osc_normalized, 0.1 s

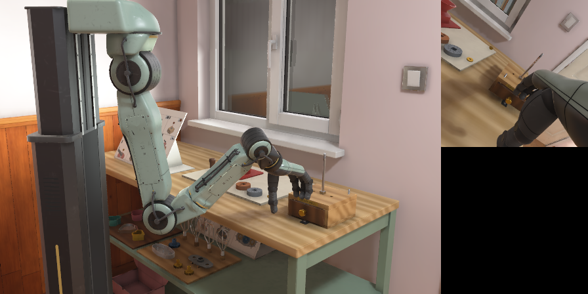R 500 122 100, 11 14 -98, 66 73 18, 94, tips 19 -1 149, 27 112 150, 6 113 150, -16 113 146. Base. Camera 440 -1189 573, -11 97 -23, 99 11 0

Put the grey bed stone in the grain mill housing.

[0.000, 0.000, 0.000, 0.000, 0.000, 0.000, -0.64, 0.000, 0.000, 0.000, -0.003, 0.006, 0.000, 0.000, -0.021, -0.003, 0.000, -0.008, 0.001, 0.000, 0.000, 0.000]
